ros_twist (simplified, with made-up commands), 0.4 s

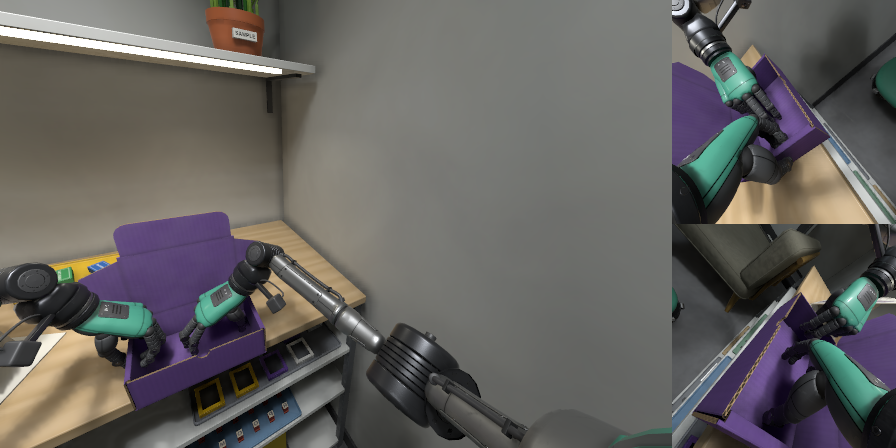R 610 -8 18, 21 5 -98, -17 98 2, 84, tips 15 -3 125, 24 96 125, 6 96 125, -10 40 66, -22 39 60. L 587 137 43, 7 15 -99, -14 98 14, 8, tips 15 -42 123, 24 -65 124, 6 -65 124, -10 -42 57, -22 -42 52. Base. Head -26 17. Camera 149 -40 490, 81 -42 -41, -43 -90 6

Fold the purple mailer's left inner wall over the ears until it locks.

right_twist: {linear: {x: 0.000, y: 0.000, z: 0.000}, angular: {x: 0.00, y: 0.00, z: 0.00}}
right_gripper: {position: 0.080}
right_thumb: {thumb_x: 0.000, thumb_y: 0.000, thumb_z: 0.000}
right_index: {index_x: 0.002, index_y: 0.003, index_z: 0.000}
right_middle: {middle_x: 0.000, middle_y: 0.000, middle_z: 0.000}
right_ring: {ring_x: 0.000, ring_y: 0.000, ring_z: 0.000}
right_little: {little_x: 0.000, little_y: 0.000, little_z: 0.000}
left_twist: {linear: {x: -0.002, y: 0.001, z: 0.003}, angular: {x: -0.42, y: -0.05, z: -0.04}}
left_gripper: {position: 0.000}
left_thumb: {thumb_x: 0.000, thumb_y: 0.000, thumb_z: 0.000}
left_index: {index_x: -0.002, index_y: 0.005, index_z: -0.001}
left_middle: {middle_x: 0.001, middle_y: 0.002, middle_z: -0.001}
left_ring: {ring_x: 0.000, ring_y: 0.000, ring_z: 0.000}
left_little: {little_x: -0.001, little_y: -0.001, little_z: -0.004}
cmd_vel: {linear: {x: 0.000, y: 0.000}, angular: {z: 0.000}}
head: {pan: 0.00, tilt: 0.00}
